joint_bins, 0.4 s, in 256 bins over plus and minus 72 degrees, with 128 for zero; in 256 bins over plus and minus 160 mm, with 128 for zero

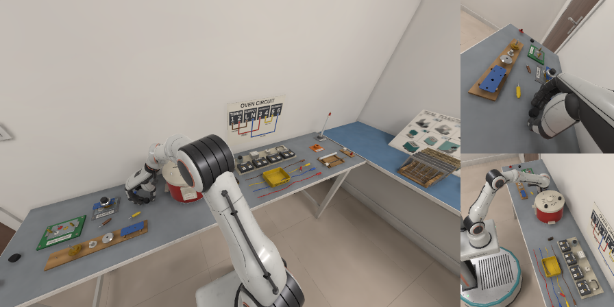R joints -20 32 90 31 53 -101, 623 337 22, -1 0 -100, 22 98 0, 33, tips 21 39 176, 34 93 178, 9 93 178, -14 57 93, -30 56 85. Torso joints 384. Camera 22 124 682, 73 -30 -61, -38 -92 0

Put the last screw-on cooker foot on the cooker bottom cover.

128 128 128 128 128 128 33 128 133 128 128 121 128 128 122 128 128 128 128 128 128 128 128
